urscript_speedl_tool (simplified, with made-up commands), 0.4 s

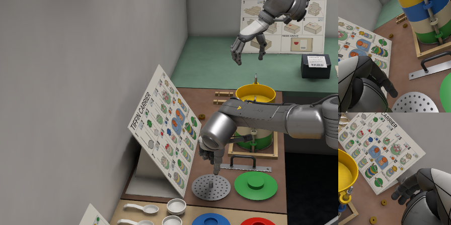R 253 699 1464, -1 100 0, -98 -1 -22, 71, tips 12 8 134, 25 95 135, 7 95 135, -11 95 131. L 80 853 1042, 1 100 0, 18 0 -98, 19, tips 14 -26 135, 17 -75 135, 7 -47 80, -11 -43 71. Base. Camera 950, -4 53 85, 100 7 0

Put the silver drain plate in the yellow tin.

right: speedl(in_tool([-0.219, -0.050, -0.023, 0.02, -0.01, -0.03]), a=5)
right: rq_move(80)
right: set_thumb([0.000, 0.000, 0.000])
right: set_index([0.000, 0.000, 0.000])
right: set_middle([0.000, 0.000, 0.000])
right: set_ring([0.000, 0.000, 0.000])
left: speedl(in_tool([-0.021, -0.009, 0.077, 0.00, -0.01, 0.23]), a=5)
left: rq_move(209)
left: set_thumb([0.000, 0.000, 0.000])
left: set_index([0.000, 0.000, 0.000])
left: set_middle([0.000, 0.000, 0.000])
left: set_ring([0.000, 0.000, 0.000])
set_base([0.000, 0.000, 0.000])
